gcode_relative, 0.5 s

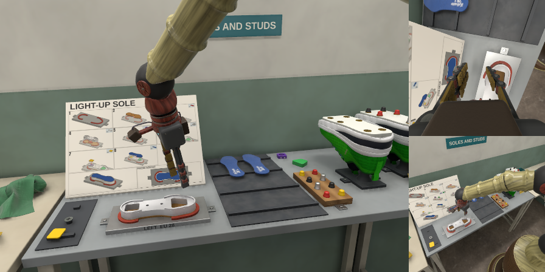R 639 102 887, 23 -23 -94, -97 4 -24, 48. Base. Camera 4 331 1202, 86 -42 -30, -45 -89 -4

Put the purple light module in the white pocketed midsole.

G91 G1 X27.7 Y-104.2 Z2.8 A-1.2 B-9.4 C16.7 S48.4
